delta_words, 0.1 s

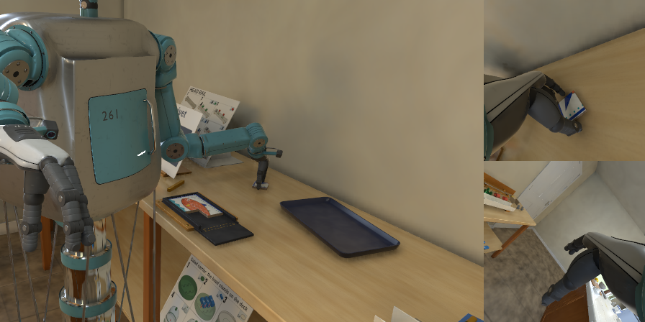R -189 239 443, 23 91 -35, 72 -40 -56, 96, tips 15 -12 123, 21 106 124, 4 106 125. L 108 554 1549, 0 100 -1, -22 -1 -98, 45, tips 15 -5 124, 15 -88 125, 7 -43 74. Base. Camera 572, 2 29 96, 100 -7 0

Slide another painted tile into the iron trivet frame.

Rt500500500i500500500 L left 1 down 5 tipaway 0 open 1t500500500m500500500
